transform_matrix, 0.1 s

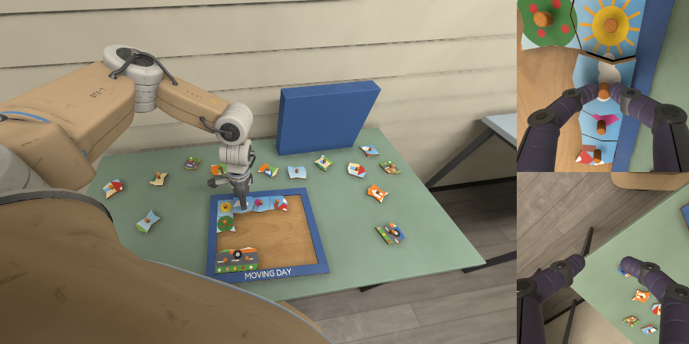R 320 -290 326, 0 0 -100, 0 100 0, 33, tips 0 -25 146, 0 25 146. L 342 260 49, 0 0 -100, 71 70 0, 7, tips 0 13 147, 0 -11 147. Base. Head 31 52. Camera 85 39 628, 53 32 -78, 52 -85 0
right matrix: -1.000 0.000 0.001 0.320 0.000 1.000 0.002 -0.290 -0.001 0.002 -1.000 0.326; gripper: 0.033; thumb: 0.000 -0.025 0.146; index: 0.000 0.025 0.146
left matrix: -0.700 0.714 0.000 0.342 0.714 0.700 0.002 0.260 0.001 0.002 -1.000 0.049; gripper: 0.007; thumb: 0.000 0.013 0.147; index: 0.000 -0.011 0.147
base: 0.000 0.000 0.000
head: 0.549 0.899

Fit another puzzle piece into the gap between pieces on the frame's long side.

right matrix: -1.000 0.000 -0.001 0.320 0.000 1.000 0.002 -0.290 0.001 0.002 -1.000 0.326; gripper: 0.034; index: 0.000 0.025 0.147
left matrix: -0.700 0.715 0.001 0.342 0.715 0.700 0.002 0.260 0.000 0.002 -1.000 0.043; gripper: 0.000; thumb: 0.000 0.007 0.144; index: 0.000 -0.001 0.144
head: 0.548 0.899
